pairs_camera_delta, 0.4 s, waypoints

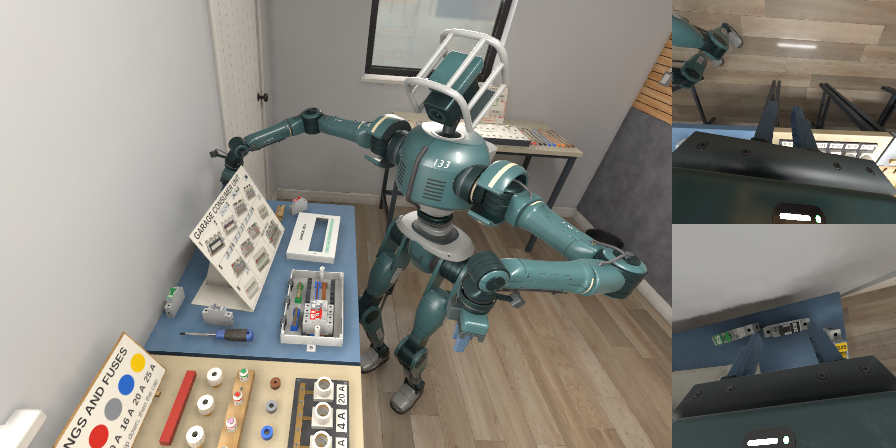R -443 -129 1425, -41 74 54, 4 -58 82, 63. L 272 259 790, -6 81 58, -19 56 -81, 22. Base. Camera 847, 6 -81 -58

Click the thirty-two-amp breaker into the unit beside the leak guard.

R: position x=-3 y=+30 z=+23 rotation rx=-0.5 ry=+0.3 rz=-0.4 | L: position x=+0 y=+0 z=+0 | base forward=+0 left=+0 turn_left=+0.0
